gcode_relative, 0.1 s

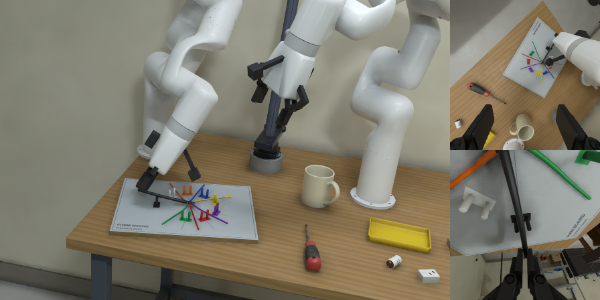R 392 -219 876, 27 -42 -86, 94 29 16, 6. L 384 73 1122, 5 -31 -95, -61 -76 22, 89. Camera 1639 330 1556, -89 -25 -39, -31 95 9

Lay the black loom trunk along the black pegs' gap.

T1 G91 G1 X0.4 Y-1.7 Z-6.3 A2.3 B0.6 C-0.1 S0.1
